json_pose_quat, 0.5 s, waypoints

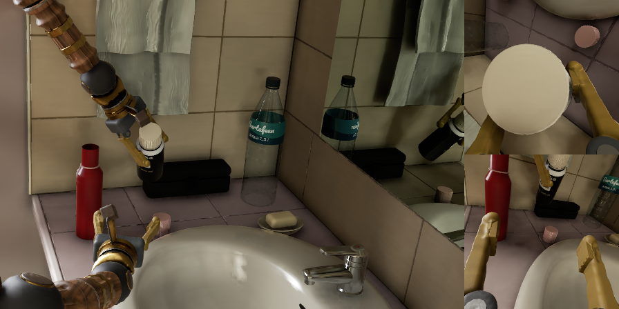R 495 232 134, 18 98 0, 98 -18 -3, 95. L 560 468 189, 58 14 -80, -57 -64 -52, 59. Camera 403 -939 790, 22 90 -39, 98 -19 10
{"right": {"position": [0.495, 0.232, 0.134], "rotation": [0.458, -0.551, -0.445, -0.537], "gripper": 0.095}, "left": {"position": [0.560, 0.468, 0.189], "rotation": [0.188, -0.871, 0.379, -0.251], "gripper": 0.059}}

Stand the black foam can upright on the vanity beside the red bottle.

{"right": {"position": [0.495, 0.231, 0.134], "rotation": [0.459, -0.551, -0.445, -0.537]}, "left": {"position": [0.470, 0.508, 0.157], "rotation": [0.034, -0.921, 0.224, -0.316], "gripper": 0.050}}
